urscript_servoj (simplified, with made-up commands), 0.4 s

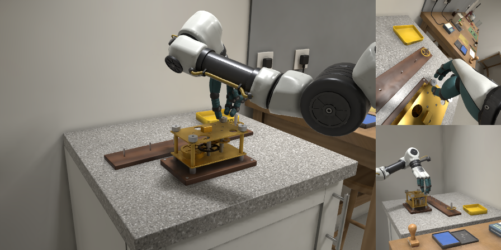R joints 38 13 66 -28 -109 90, 501 -444 987, 0 1 -100, -30 -95 0, 25, tips 15 27 124, 24 66 126, 6 67 126, -10 40 66, -22 39 60. Torso joints 440. Base. Camera 198 306 1227, 45 -83 -32, -88 -48 0
servoj([0.6691, 0.2290, 1.1549, -0.4839, -1.9074, 1.5769])
rq_move(189)
set_thumb([0.015, 0.027, 0.124])
set_index([0.024, 0.066, 0.126])
set_middle([0.006, 0.067, 0.126])
set_ring([-0.010, 0.040, 0.066])
set_little([-0.022, 0.039, 0.060])
set_torso([0.440])
set_base([0.000, 0.000, 0.0000])

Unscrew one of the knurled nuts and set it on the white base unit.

servoj([0.6642, 0.2290, 1.1269, -0.4765, -1.8788, 1.6047])
set_index([0.023, 0.067, 0.125])
set_little([-0.021, 0.039, 0.060])
set_base([0.000, 0.000, 0.0001])
